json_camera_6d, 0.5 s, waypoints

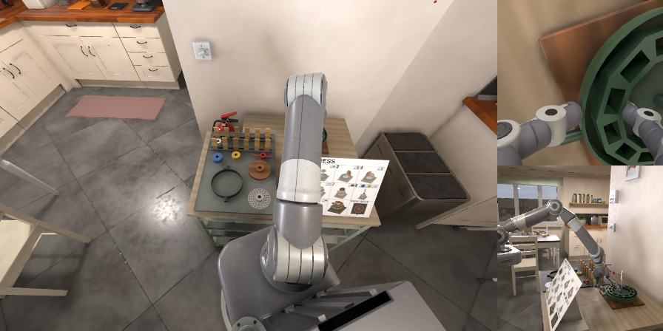R 329 -120 1120, 11 37 92, 41 -87 30, 38, tips 0 -10 168, 30 103 173, 0 51 182, -30 94 177. Base. Camera 907, 0 -58 -82
{"arm": {"position": [0.329, -0.120, 1.120], "rotation": [-0.908, -0.342, 0.244, 0.405, -0.865, 0.295], "gripper": 0.038, "thumb": [0.000, -0.010, 0.168], "index": [0.030, 0.103, 0.173], "middle": [0.000, 0.051, 0.182], "ring": [-0.030, 0.094, 0.177]}, "base": [0.000, 0.000, 0.000]}

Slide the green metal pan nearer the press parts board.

{"arm": {"position": [0.295, -0.062, 1.080], "rotation": [-0.907, -0.346, 0.241, 0.409, -0.863, 0.298], "gripper": 0.023, "thumb": [0.000, -0.005, 0.165], "index": [0.030, 0.108, 0.170], "middle": [0.000, -0.018, 0.151], "ring": [-0.030, 0.094, 0.177]}, "base": [0.000, 0.000, 0.000]}
